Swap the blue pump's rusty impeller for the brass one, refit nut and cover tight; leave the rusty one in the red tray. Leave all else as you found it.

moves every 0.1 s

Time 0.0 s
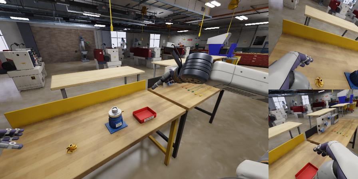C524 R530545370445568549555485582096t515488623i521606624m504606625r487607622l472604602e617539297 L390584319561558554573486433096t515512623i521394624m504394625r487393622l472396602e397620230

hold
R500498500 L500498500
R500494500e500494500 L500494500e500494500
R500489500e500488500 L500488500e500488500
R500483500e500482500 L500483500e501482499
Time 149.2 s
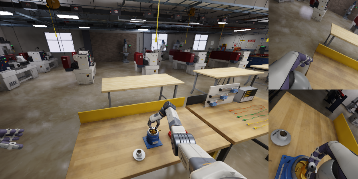C524 R539659412500600500400500507017t516531624i524563625m507563625r490543556l478542551e556609334 L390585319561558554573486433096t515512623i521394624m504394625r487393622l472396602e397620230

R499502500
R499503500t500516495i499493498m499493497
hold
R500502501
R500501501
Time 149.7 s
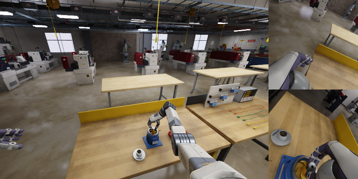C524 R539659412500600500400500507017t516531624i524563625m506563625r490543556l478542551e556609334 L390585319560558554573486433096t515512623i521394624m504394625r487393622l472396602e397620230

R499501501
R499502501
hold
R500503500
R500503501
R501502502
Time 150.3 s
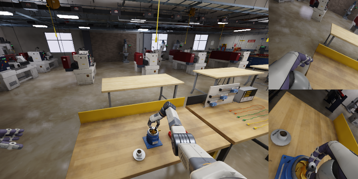C524 R539659412500600500400500507017t516531624i524563625m506563625r490543556l478542551e556609334 L390585319561558554573486433096t515512623i521394624m504394625r487393622l472396602e397620230

R500501501
R500502500
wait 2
R500503500
R501503501
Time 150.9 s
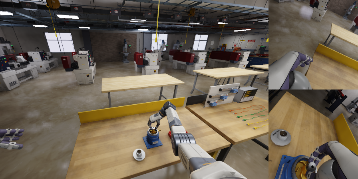C524 R539659412500600500400500507017t516531624i524563625m506563625r490543556l478542551e557609334 L390585319561558554573486433096t515512623i521394624m504394625r487393622l472396602e397620230

R502501500
R501501500
hold
R500502500
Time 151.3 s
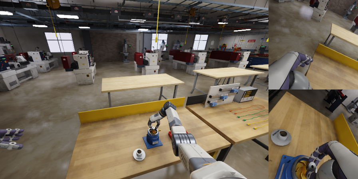C524 R539659411500600500400500507017t516531624i524563625m506563625r490543556l478542551e557609334 L390585319561558554573486433096t515512623i521394624m504394625r487393622l472396602e398620230

R501503500
R501504500
R501503500
R502502499
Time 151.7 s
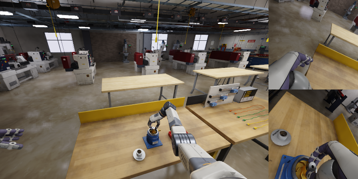C524 R539659412500600500400500507017t516531624i524563625m506563625r490543556l478542551e557609334 L390585319561558554573486433096t515512623i521394624m504394625r487393622l472396602e398620230

hold
R501502500
hold
hold
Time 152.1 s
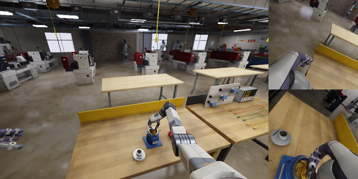C524 R539659412500600500400500507017t515532624i524563625m506563625r490543556l478542551e557609334 L390585319561558554573486433096t515512623i521394624m504394625r487393622l472396602e398620230

R501503500
R502502499
R502501498
R501501499
R500502500
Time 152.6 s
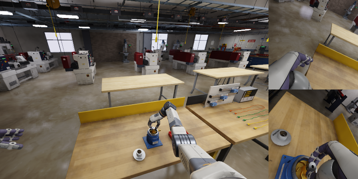C524 R539659411500600500400500507017t515532624i524563625m506563625r490543556l478542551e557610333 L390585319561558554573486433096t515512623i521394624m504394625r487393622l472396602e398620230

hold
R501503499
hold
hold
R500502498
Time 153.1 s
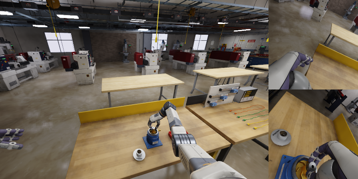C524 R539659411500600500400500507017t515532624i524563625m506563625r490543556l478542551e557609334 L390585319561558554573486433096t515512623i521394624m504394625r487393622l472396602e398620230

hold
R500502499
hold
R500503499
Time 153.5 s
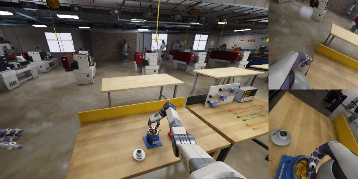C524 R539659411500600500400500507017t515532624i524563625m506563625r490543556l478542551e557610333 L390585319561558554573486433096t515512623i521394624m504394625r487393622l472396602e397620230

hold
R499502498
R499501499
hold
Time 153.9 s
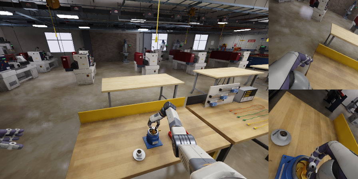C524 R539659411500600500400500507017t515532624i524563625m506563625r490543556l478542551e557610333 L390585319561558554573486433096t515512623i521394624m504394625r487393622l472396602e397620230

R500502500
R500503500
hold
R499503499
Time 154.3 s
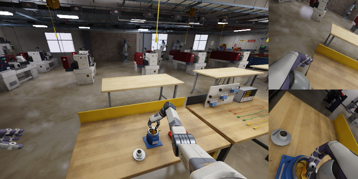C524 R539659412500600500400500507017t515532624i524563625m506563625r490543556l478542551e557609334 L390585319561558554573486433096t515512623i521394624m504394625r487393622l472396602e397620230

R498502499
hold
R497501499
R497500499
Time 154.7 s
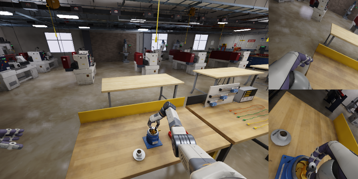C524 R538659411500600500400500507017t515531624i524563625m506563625r490543556l478542551e557610333 L390585319560558554573486433096t515512623i521394624m504394625r487393622l472396602e397620230

R498500500
R499501500
R499502500
hold
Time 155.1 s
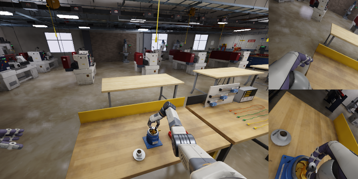C524 R539659411500600500400500507017t515531624i524562625m506563625r490543556l478542551e557610334 L390585319561558554573486433096t515512623i521394624m504394625r487393622l472396602e397620230

R499503500
R498503500
R498501501
R499501501
hold
R499502501
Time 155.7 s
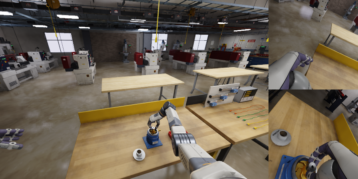C524 R539659412500600500400500507017t515531624i524562625m506563624r490543556l478542551e557609334 L390585319560558554573486433096t515512623i521394624m504394625r487393622l472396602e397620230

R499503501t500516495m500494498
R500503501
R499502501
R499501503
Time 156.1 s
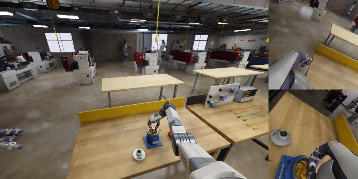C524 R539659412500600500400500507017t515531624i524562625m506563625r490543556l478542551e557609334 L390585319561558554573486433096t515512623i521394624m504394625r487393622l472396602e397620230

hold
R500502502
R500502501
hold
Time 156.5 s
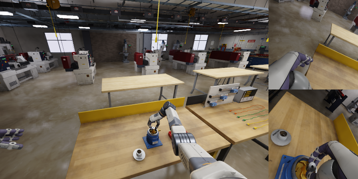C524 R539659412500600500400500507017t515531624i524563625m506563625r490543556l478542551e557609335 L390585319561558554573486433096t515512623i521394624m504394625r487393622l472396602e397620231

R500503501
R500502503
R501501502
hold
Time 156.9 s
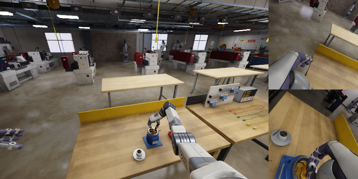C524 R539659412500600500400500507017t515531624i524563625m506563625r490543556l478542551e557608335 L390585319561558554573486433096t515512623i521394624m504394625r487393622l472396602e397620231

R501502501
hold
R501503501
hold
R502501502
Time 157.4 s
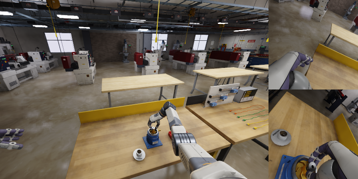C524 R539659412500600500400500507017t515531624i524563625m506563625r490543556l478542551e557609334 L390585319561558554573486433096t515512623i521394624m504394625r487393622l472396602e397620231

R502501504
R503501504
R503499502
R502500501
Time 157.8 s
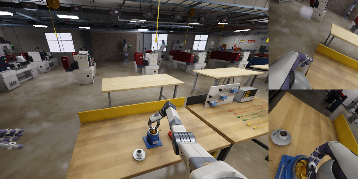C524 R539659412500600500400500507017t516532624i524564625m506564625r490543556l478542551e557608335 L390585319561558554573486433096t515512623i521394624m504394625r487393622l472396602e398620231

R501501501
R501502501
hold
R501503501
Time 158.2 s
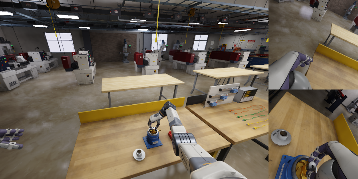C524 R539659412500600500400500507017t515532624i524564625m506564625r490543556l478542551e557609334 L390585319561558554573486433096t515512623i521394624m504394625r487393622l472396602e398620230

R502502501
R504501501
hold
R504500501i498491497m500492497
R503499500
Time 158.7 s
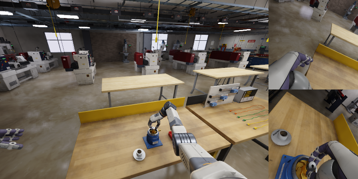C524 R540659412500600500400500507017t515533624i524564625m506564625r490543556l478542551e558609334 L390585319561558554573486433096t515512623i521394624m504394625r487393622l472396602e398620230

R502500500
R502502500
R502502500
R502503500
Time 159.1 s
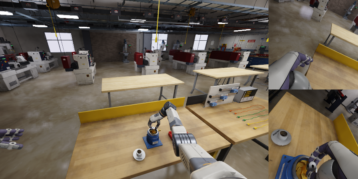C524 R539659412500600500400500507017t515533624i524564625m506564625r490543556l478542551e558609334 L390585319561558554573486433096t515512623i521394624m504394625r487393622l472396602e398620230

hold
R503502499
R503501499
R502501500
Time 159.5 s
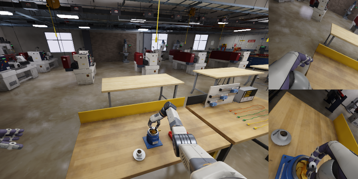C524 R539659411500600500400500507017t515533624i524564625m506564625r490543556l478542551e558609333 L390585319561558554573486433096t515512623i521394624m504394625r487393622l472396602e398620230

R501502500
hold
R501503500
R502503500
R502502499
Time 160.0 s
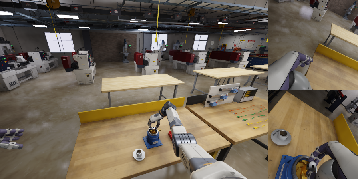C524 R539659411500600500400500507017t515532624i523564625m506564625r490543556l478542551e558609334 L390585319561558554573486433096t515512623i521394624m504394625r487393622l472396602e398620230

R501501498
R500502499
hold
R501503499
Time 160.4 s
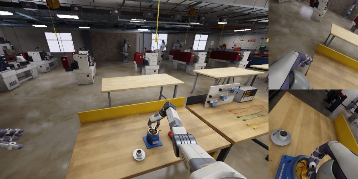C524 R539659411500600500400500507017t515532624i523564625m506564625r490543556l478542551e557610333 L390585319561558554573486433096t515512623i521394624m504394625r487393622l472396602e397620230

hold
R501502499
R500501498
hold
R500502499
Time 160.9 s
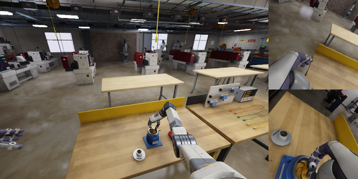C524 R539659411500600500400500507017t514532624i523563625m506564625r490543556l478542551e558610333 L390585319561558554573486433096t515512623i521394624m504394625r487393622l472396602e397620230

R500502500
R500503500
hold
R500502499
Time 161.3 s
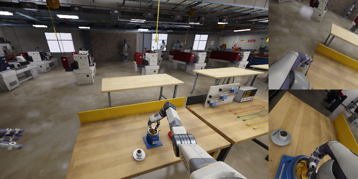C524 R539659411500600500400500507017t514532624i523563625m506564625r490543556l478542551e557609334 L390585319561558554573486433096t515512623i521394624m504394625r487393622l472396602e397620230

R499501499
hold
hold
Rt503515496i499492498
R500502500
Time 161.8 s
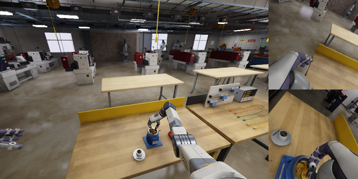C524 R539659411500600500400500507017t514531624i523563625m506564625r490543556l478542551e557610333 L390585319561558554573486433096t515512623i521394624m504394625r487393622l472396602e397620230

hold
hold
R500502499500502500500
R500501499500506500500
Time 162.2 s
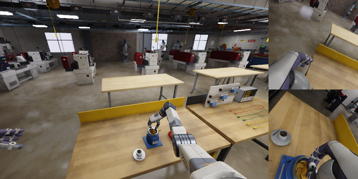C524 R539659411500600500400500508017t515531624i524563625m506563625r490543556l478542551e557610333 L390585319561558554573486433096t515512623i521394624m504394625r487393622l472396602e397620230

R500501500500512500500
R500501500499520500500
R500501500499531500500
R500501500500541500500e494537468
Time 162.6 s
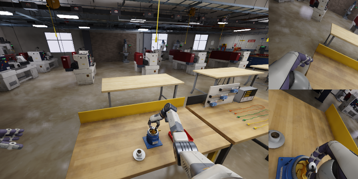C524 R539659411500600500406500533017t515531624i524563625m506563625r490543556l478542551e558618327 L390585319561558554573486433096t515512623i521394624m504394625r487393622l472396602e397620230

R499502500500552500500
R500501500500556500500e478537464
R500501500501547500500
R500501501501531500500
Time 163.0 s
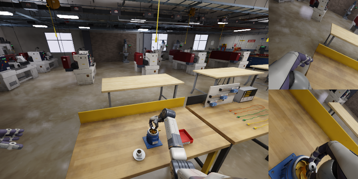C524 R539659411500600500447500585017t515531624i524563625m506563625r490543556l478542551e552631314 L390585319561558554573486433096t515512623i521394624m504394625r487393622l472396602e397620230

R500501501500516500500
hold
hold
hold
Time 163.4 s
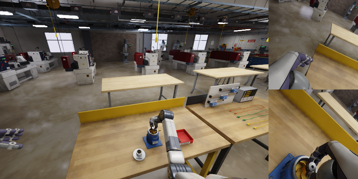C524 R539659411499600500460500591017t515531624i524563625m506563625r490543556l478542551e549633312 L390585319561558554573486433096t515512623i521394624m504394625r487393622l472396602e397620230

hold
Rt501508498i499496499m500497499
R501500501t501500500i500500501m500499500
Rt500498500i500502500m500502500
R500499500t500496500i500504500m500504500
R500492500500499500500t499491500i500509500m500509500r500499502l500499501
R500483499502497500500i500509500r500497503l501497503
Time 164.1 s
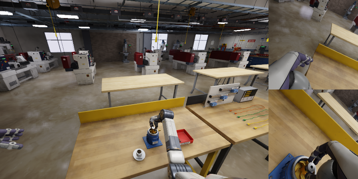C524 R539657411500600500459500591031t515524625i524570626m506570625r490542557l478541551e549633312 L390585319561558554573486433096t515512623i521394624m504394625r487393622l472396602e397620230

R500475493513495499500t500495500i500505500m500505500r500498506l500499504
R500475485524493499500i500501500m500501500r500499504l500499503
R500479478533493500500i500499500r500500503l500500506
R501483475535494500500r500500502
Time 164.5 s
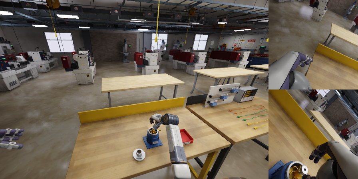C524 R539648407499594533451471582036t515521625i524573625m506572625r490540562l478539557e552640301 L390585319561558554573486433096t515512623i521394624m504394625r487393622l472396602e397620230

R501488477529496499500r500500502
R501490482519497499500r500500502
R501495490509499499500r500500502
R500499496503499500500r500500502
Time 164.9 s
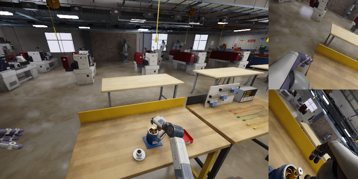C524 R539644401499584554448453572036t515521625i524572625m506572625r490540565l478540559e553646285 L390585319561558554573486433096t515512623i521394624m504394625r487393622l472396602e397620230

Rr500500502
hold
hold
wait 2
R499501501
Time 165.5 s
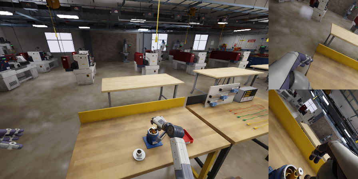C524 R539644401498584554448453571036t515521625i524572625m506572625r490540566l478540559e553646284 L390585319561558554573486433096t515512623i521394624m504394625r487393622l472396602e397620230

hold
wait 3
R499499501501500500500
R498497501502499500500
R495493502504497501500
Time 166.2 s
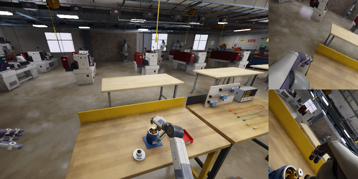C524 R539644402498584555448453571036t515521625i524572625m506572625r490540566l478540559e553646285 L390585319561558554573486433096t515512623i521394624m504394625r487393622l472396602e397620230

R493489503507496501500
R490485504509495502500
R489481504512494503500e500500499
R488477505514494503500e499500499
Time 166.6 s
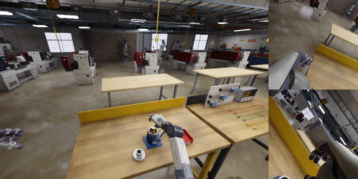C524 R534638403492576564444443561036t515521625i524572625m506572625r490540566l478540559e554646284 L390585319561558554573486433096t515512623i521394624m504394625r487393622l472396602e397620230

R488473505516494504500e500500499
R488468505518495505500
R491465504520497506500
R494463503521498506500
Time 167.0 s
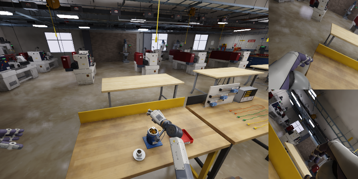C524 R530625406483558580445427541036t515521625i524572625m506572625r490540566l478540559e555646284 L390585319561558554573486433096t515512623i521394624m504394625r487393622l472396602e397620230

R499462503521500507500
R504460503520503509500
R509462502519506510500e500500500
R514465502517509510500e502500499
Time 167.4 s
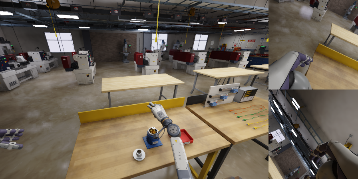C524 R530610407480536591453415523036t515521625i524572625m506572625r490540566l478540559e556645284 L390585319561558554573486433096t515512623i521394624m504394625r487393622l472396602e397620230

R520470503514512511500e504499499
R525476503510514512500e504499500
R528484504506515512500e503500499
R529493505502516511500e502500500
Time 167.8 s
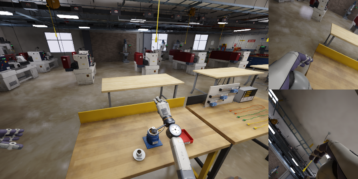C524 R540598409494516599473405514036t515521625i524572625m506572625r490540566l478540559e558645284 L390585319561558554573486433096t515512623i521394624m504394625r487393622l472396602e397620230

R529502506497516510500e501500500
R527511507492514509500e501500499
R523519506489513509500
R518526506485511507500e502500499
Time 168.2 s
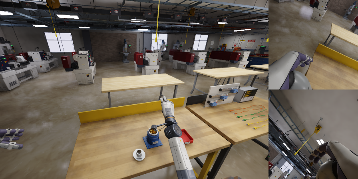C524 R551601411510523597487404524036t515521625i524572625m506572625r490540566l478540559e559645284 L390585319561558554573486433096t515512623i521394624m504394625r487393622l472396602e397620230

R512532505482508506500e505499500
R506536503480504504500e506499500
R500538501479501503500e504500499
R494538498479498501500e503499500
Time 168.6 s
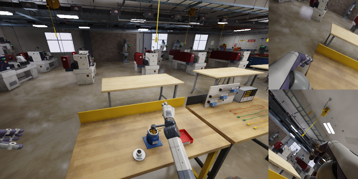C524 R555616412516550585498414551036t515521625i524572625m506572625r490540566l478540559e560645284 L390585319561558554573486433096t515512623i521394624m504394625r487393622l472396602e397620230

R489537496479495500500e504499500
R485534493480493500500e503499500
R482531491481491500500e503499500
R481528490483490499500e503499500
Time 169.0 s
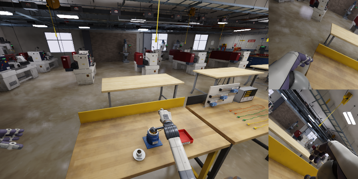C524 R550632409509572569492431572036t515521625i524572625m506572625r490540566l478540559e561645283 L390585319561558554573486433096t515512623i521394624m504394625r487393622l472396602e397620230

R482524490486489499500e503500500
R483520490488489499500e503500500
R484515490490490499500e502499500
R486512491492492499500e502499500
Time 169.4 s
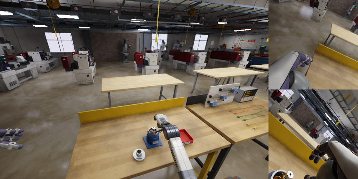C524 R542641405502582557480445581036t515521625i524572625m506572625r490540566l478540559e562645283 L390585319561558554573486433096t515512623i521394624m504394625r487393622l472396602e397620230

R490509493494493499500e502500500
R493506495496495500500e502500500
R496503497498497500500e501500500
hold
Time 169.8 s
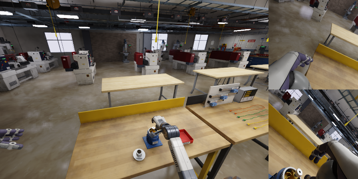C524 R539643402498586551473450582036t515521625i524572625m506572625r490540566l478540559e562644283 L390585319561558554573486433096t515512623i521394624m504394625r487393622l472396602e397620230

R500500500
hold
hold
R500506508493499500500t500502500i500498500m500498500
R499512517484497499500t500505499
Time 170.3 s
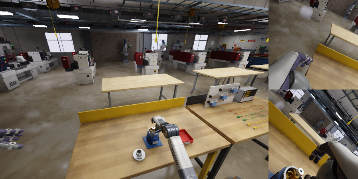C524 R539645404498589546472455585034t515522625i524571625m506571625r490540566l478540559e563644285 L390585319561558554573486433096t515512623i521394624m504394625r487393622l472396602e397620231

R499517525472489496500t500501500i500499500m500500501
R499519527464479493500t500501500m500499500e519457575
R501517521468464491500t500499500e518450572
R501515512479452493500m500499500e510452559
